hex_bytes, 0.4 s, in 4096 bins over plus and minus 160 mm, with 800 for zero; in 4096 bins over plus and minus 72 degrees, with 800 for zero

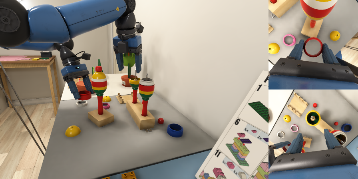R -13 123 590, 11 96 24, 92 0 -39, 67. L -203 240 584, 39 88 -27, -57 0 -82, 58. Base. Camera 339, 1 34 94, 100 -4 0

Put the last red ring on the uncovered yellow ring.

3B778465F82E7FC76A4A19F84E953C8008008007D6800800800
